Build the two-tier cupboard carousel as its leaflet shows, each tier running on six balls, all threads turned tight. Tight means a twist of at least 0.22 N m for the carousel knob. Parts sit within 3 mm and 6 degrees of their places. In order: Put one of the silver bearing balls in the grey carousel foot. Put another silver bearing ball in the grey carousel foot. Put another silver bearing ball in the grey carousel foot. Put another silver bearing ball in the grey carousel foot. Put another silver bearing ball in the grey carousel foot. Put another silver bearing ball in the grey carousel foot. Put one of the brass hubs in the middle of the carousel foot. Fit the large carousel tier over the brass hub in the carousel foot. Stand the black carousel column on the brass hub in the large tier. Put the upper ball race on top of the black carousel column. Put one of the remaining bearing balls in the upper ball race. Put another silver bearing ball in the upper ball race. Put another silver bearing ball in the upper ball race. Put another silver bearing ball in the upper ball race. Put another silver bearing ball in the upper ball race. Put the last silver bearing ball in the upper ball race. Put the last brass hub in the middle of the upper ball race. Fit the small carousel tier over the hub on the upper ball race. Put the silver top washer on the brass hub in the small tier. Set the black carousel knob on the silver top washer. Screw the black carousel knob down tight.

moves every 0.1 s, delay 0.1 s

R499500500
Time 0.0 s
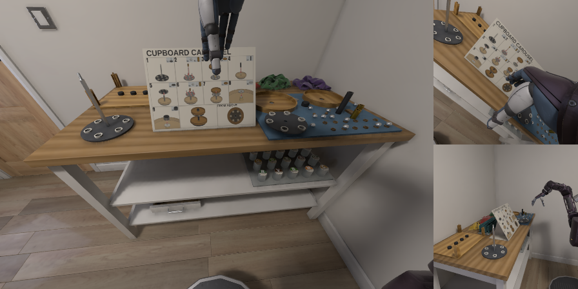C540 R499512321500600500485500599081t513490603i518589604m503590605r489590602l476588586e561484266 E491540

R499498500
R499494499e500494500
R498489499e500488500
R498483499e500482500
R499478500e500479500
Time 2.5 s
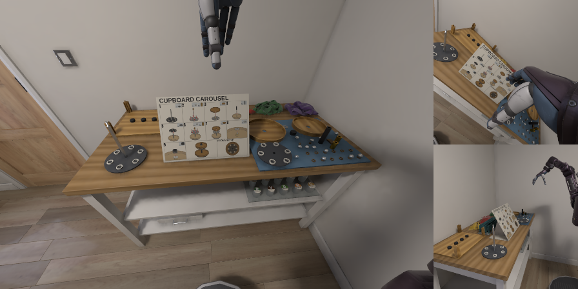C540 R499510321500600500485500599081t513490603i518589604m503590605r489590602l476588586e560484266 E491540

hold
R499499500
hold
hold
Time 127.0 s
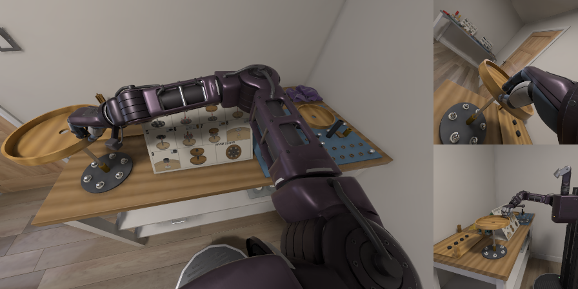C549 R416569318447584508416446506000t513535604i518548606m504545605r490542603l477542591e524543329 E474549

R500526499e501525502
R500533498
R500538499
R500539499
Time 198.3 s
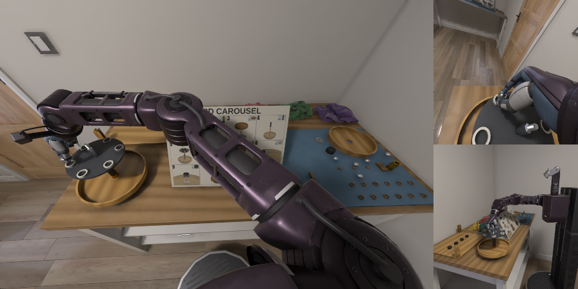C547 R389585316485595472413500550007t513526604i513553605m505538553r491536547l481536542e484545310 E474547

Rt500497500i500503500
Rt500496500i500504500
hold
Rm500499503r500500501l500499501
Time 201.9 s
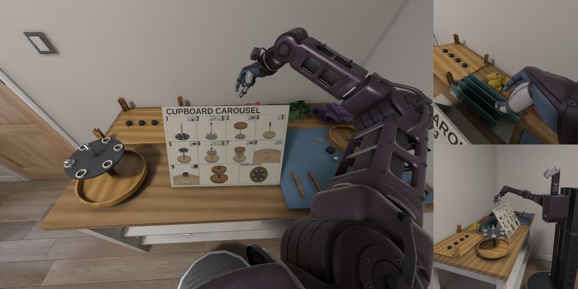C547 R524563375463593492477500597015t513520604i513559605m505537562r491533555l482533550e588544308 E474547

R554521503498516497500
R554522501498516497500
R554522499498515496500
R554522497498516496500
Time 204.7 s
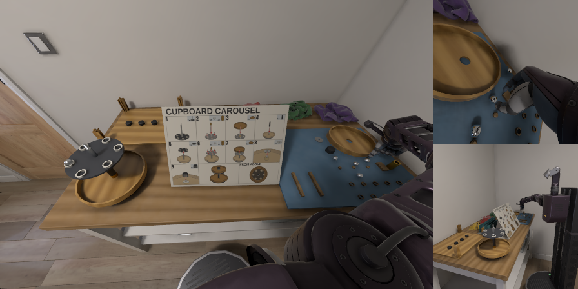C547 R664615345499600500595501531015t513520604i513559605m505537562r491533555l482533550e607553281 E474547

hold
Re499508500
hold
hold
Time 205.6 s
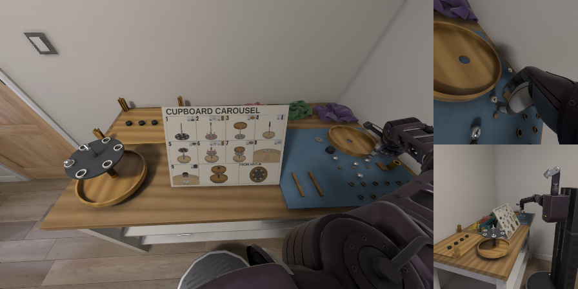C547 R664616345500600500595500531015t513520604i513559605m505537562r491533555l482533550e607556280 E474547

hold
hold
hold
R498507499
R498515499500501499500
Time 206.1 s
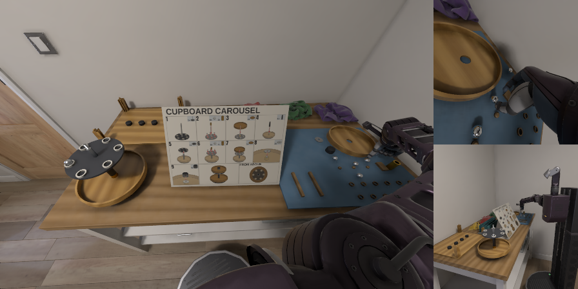C547 R663616345500600500595500531015t513520604i513559605m505537562r491533555l482533550e607555280 E474547

R498518499
R498516500t500504500i500496500
R498511499
R498505499t500504500
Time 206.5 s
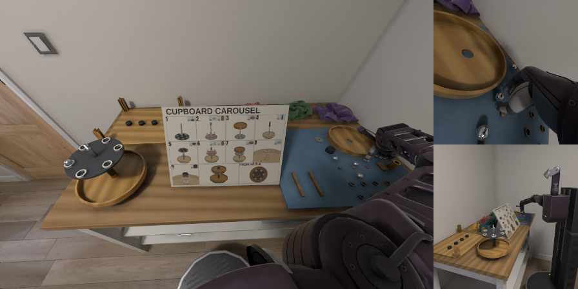C547 R663623345500600500595500531015t513520604i513558605m505537562r491533555l482533550e606556283 E474547

R498501499t500504500i500496500
Ri500496500
Rt500503500i500496500
Rt500502499i500497499
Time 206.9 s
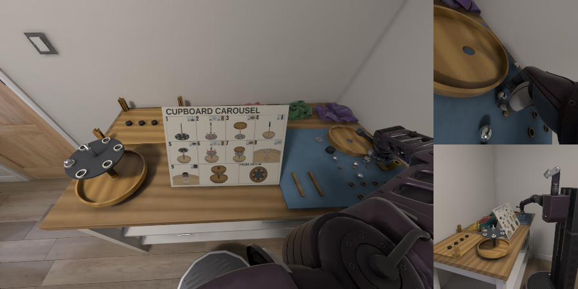C547 R664624345501600500595500531008t513525604i513554606m505537562r491533555l482533550e605556284 E474547

Rt501507498i501493498m500500498r500501498l500501498
Rt501510497i502491497m500500497r501500497l501500498
Ri501491497
R495494498500499500500t500510497i501490497m500500497r500500498l501500498
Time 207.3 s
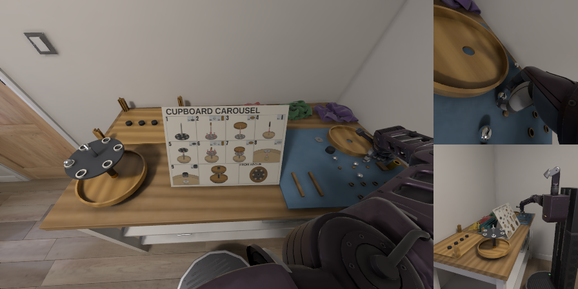C547 R663624345500600500595500531007t513525604i513553605m505537560r491534554l482533549e605556284 E474547

R492484497501498501500m500500497r500500498
R483474494503494501500r500500498l500500498
R471467491505490502500m500500497r500500498l500500498
R460463489507486502500
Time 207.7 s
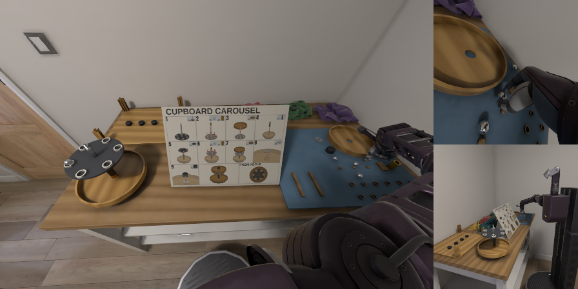C547 R660619344499600501594500534007t512526604i513553605m506537557r492533551l483533547e608555277 E474547

R454463488507484502500m500500498r500500498l500500498
R451466489507482503500t501509498m500500498r500501498l500501498
R449468489507482503500
R448470490507481504500
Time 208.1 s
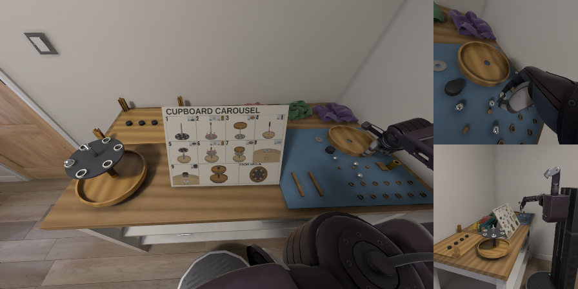C547 R644605340496599511585498553007t512526604i513553605m506537555r492534549l482533544e612553256 E474547

R448471490506481504500e498501468
R448471491506481505500t501510497m500501499r499501499l500501499
R447471492505482505500
R447472493505482505500
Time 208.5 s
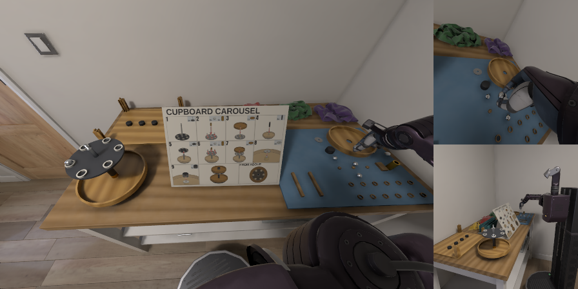C547 R624593336488598518569495572007t512525604i513552605m506537553r492534548l482534543e611553243 E474547

R446473495504481505500
R446474496503481506500e500500496
R446474498502481506500e501501503
R444474499502482507500e502501507
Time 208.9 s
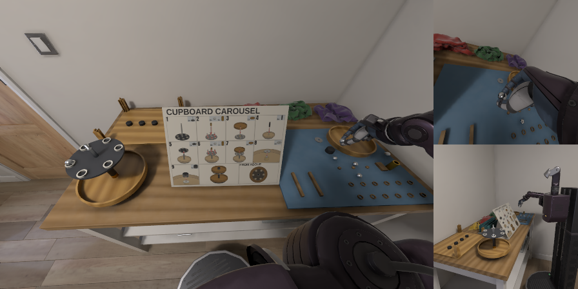C547 R603582334478596520550494586007t512526604i513553605m506538553r491535547l482535543e611552238 E474547

R444475501501482507500e503500514
R443476501500482507500e504500519
R443477503500482507500e504500526
R443478504500483508500
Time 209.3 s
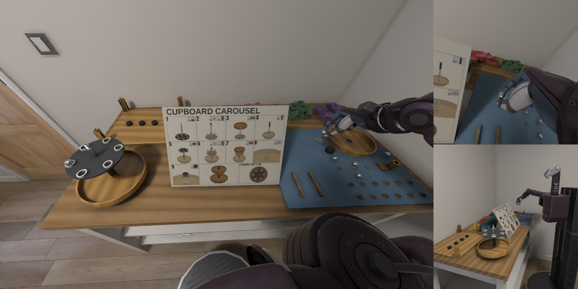C547 R582572333466593515528495596007t512526604i513553605m506538553r491535547l482535543e611552243 E474547

R442479505500483508500
R442480505499483507500
R442481505500484507500
R443483505500485506500
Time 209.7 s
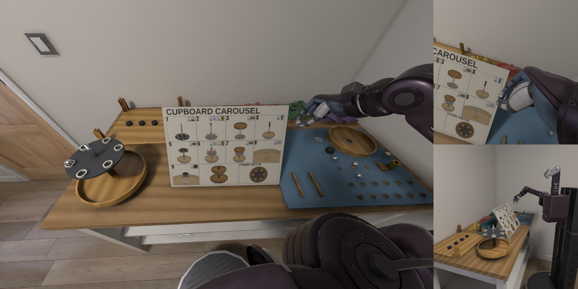C547 R559563334455589505506497600007t512526604i513553605m506538553r491535547l482535543e612550256 E474547

R443484505501485506500
R442485505501486505500
R441486504502487504500
R441487504503487503500
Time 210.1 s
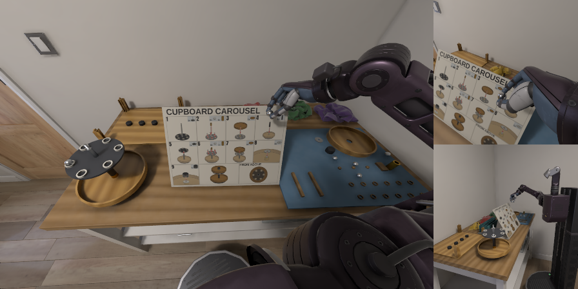C547 R536556336449586496486496599007t512526604i513553605m506538553r491535547l482535543e609549275 E474547

R441488503503487503500
R440489503503488502500
R440491503503488502500e465497549
R440494503503489501500e463495545
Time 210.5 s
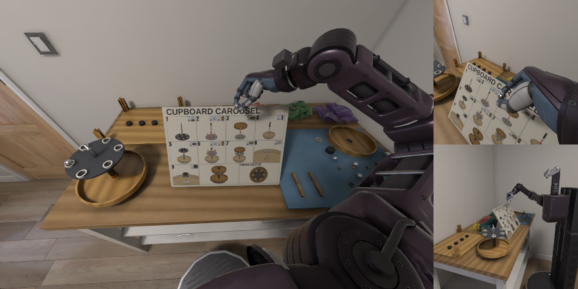C547 R513552337447584490469492595007t512526604i513553605m506538553r491535547l482535543e599548296 E474547

R440495502503490501500
R439497502502491500500
R440500502502492500500
R440503502501493500500
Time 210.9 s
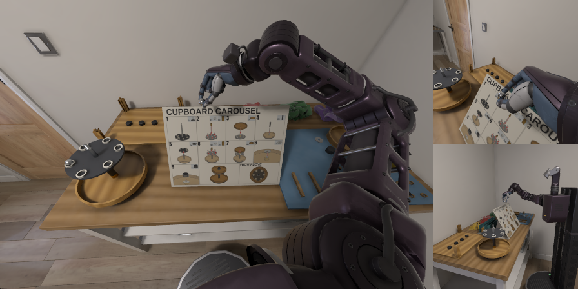C547 R489549338449584485455489589007t512526604i513553605m506538553r491535547l482535543e582546314 E474547

R441506501501494500500
R441508501500495500500e449498522
R441512501500497499500e448498518
R442514502499498499500e450500514
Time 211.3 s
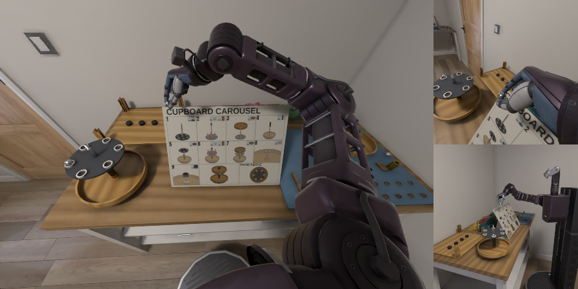C547 R465552339451585480447489584007t512526604i513553605m506538553r491535547l482535543e561545325 E474547

R443517502
R444520502498500500500
R445523501497501500500
R447524501497502500500
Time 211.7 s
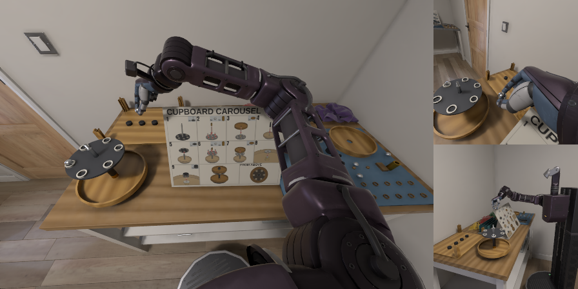C547 R443558339453585477445491583007t512526604i513553605m506538553r491535547l482535543e541546330 E474547

R451525501497503500500
R455525501497504500500
R460525502497504500500
R464525502498504501500
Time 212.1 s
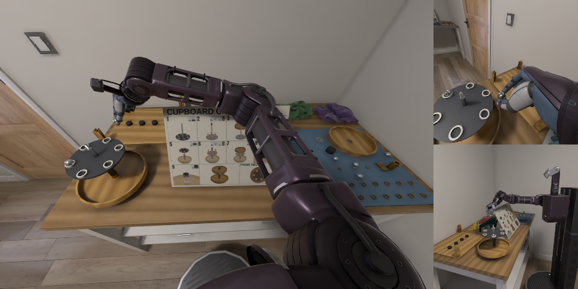C547 R422568340453584474447496585007t512526604i513553605m506538553r491535547l482535543e522550329 E474547

R469524501498504501500e471510492
R474522501498503500500e475507492
R479520501499503500500
R484519501499502500500
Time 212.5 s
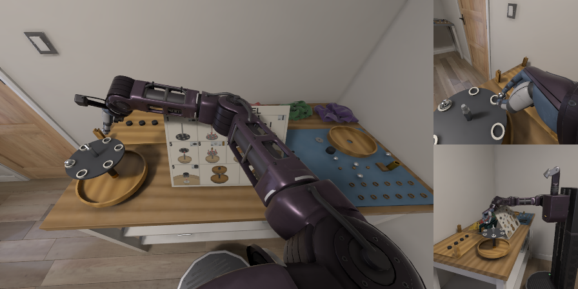C547 R409577340452583473450499587007t512526604i513553605m506538553r491535547l482535543e509554325 E474547

R488517500499502501500
R493515500t501505499i501495499
R497512499500501500500t500499500i500499500
R499509499t500498500i500502500
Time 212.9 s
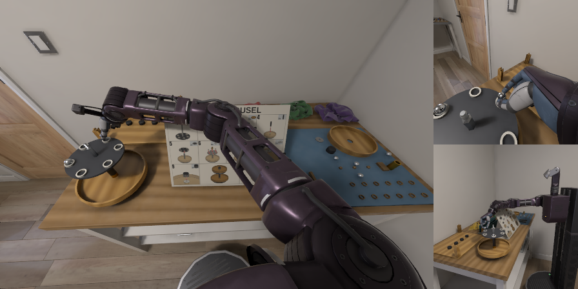C547 R404584341451583473452500588007t512526604i513553605m506538553r491535547l482535543e504557323 E474547

Rt500496500i500504500
Rt500497500
Ri500503500
Rt500498500i500502500m500499504r500500501l500499501
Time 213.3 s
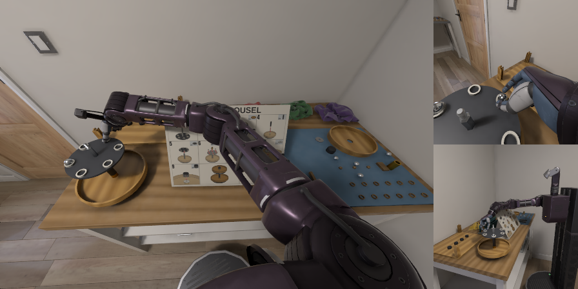C547 R404586341451583473453500588013t512522604i513556605m506538553r491535547l482535543e504559323 E474547

Rm500500505r500499505l500498505
Rm500500505r500499504l500499503
R501499499m500500505l500499502
R502500498r500500502l501499502
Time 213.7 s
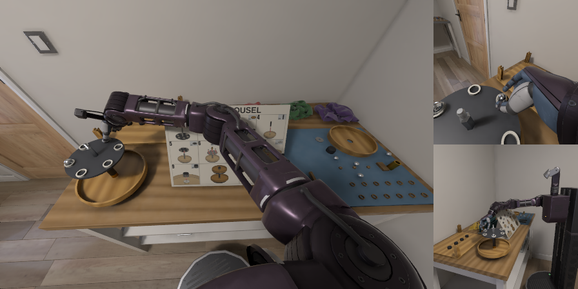C547 R404586341451583473453500588015t512520604i513558605m506538557r491534551l482533546e504559323 E474547

Rl501499503
Rm499500502
Rr500500502
Rl500500501
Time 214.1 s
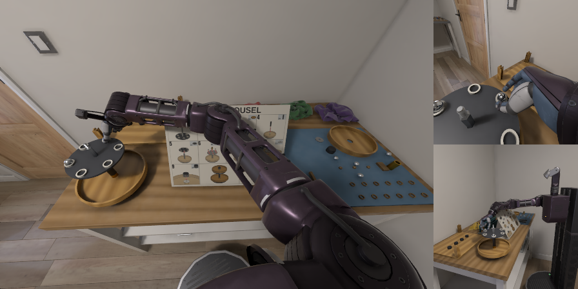C547 R404586341451583473453500588015t512520604i513558605m505537561r491534553l482532549e504559323 E474547

R500499499m500500501r500500502
R502490499
R505478499500499500500
R515466498500496500500
R527461496500492499500
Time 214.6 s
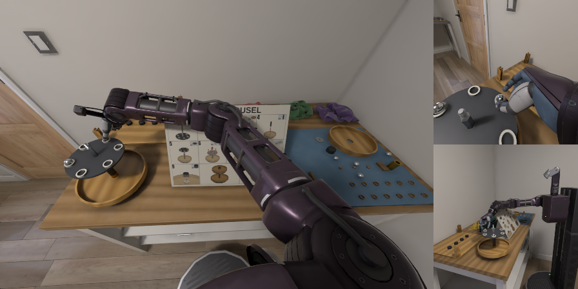C547 R405583341451583473453500588015t512520604i513558605m505537562r491534555l482532550e505557324 E474547

R539461496500490499500e536480513
R547464496500489499500
R551468495499489500500
R554473494499489500500
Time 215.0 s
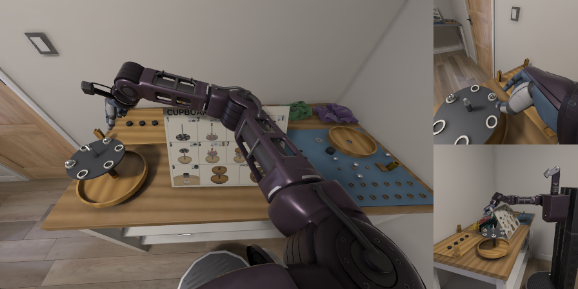C547 R419569340455583468443500582015t512520604i513558605m505537562r491534555l482532550e518551328 E474547

R556476493499490500500
R557480492499491500500
R557484491499493501500
R559488490499495502500e555502493
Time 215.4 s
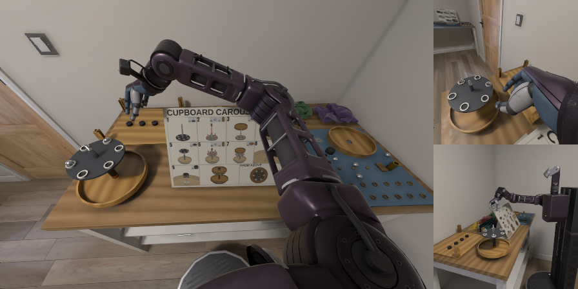C547 R441560337459583462433501574015t512520604i513558605m505537562r491534555l482532550e538550330 E474547

R560492489499497503500e559502488
R560495488498499503500
R560499488498502502500
R560503488497504502500
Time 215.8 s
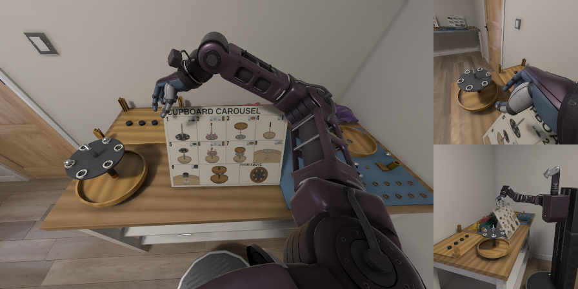C547 R465555334457580459430498571015t512520604i513558605m505537562r491534555l482532550e560550326 E474547

R560506488497505502500
R560508488497507502500
R559510489496509501500
R559511489496510501500
